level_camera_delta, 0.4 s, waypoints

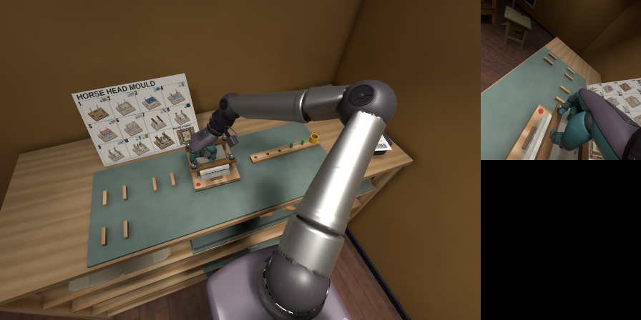R -129 616 480, 0 100 1, -96 0 -29, 20, tips 15 21 124, 15 70 124, 6 43 74, -10 40 66, -22 39 59. Base. Camera 751, 0 78 62, 100 0 0

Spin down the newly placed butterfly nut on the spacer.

R473501492500499500501t500500500i501501500m500500500r500500500l500499499 B500500500
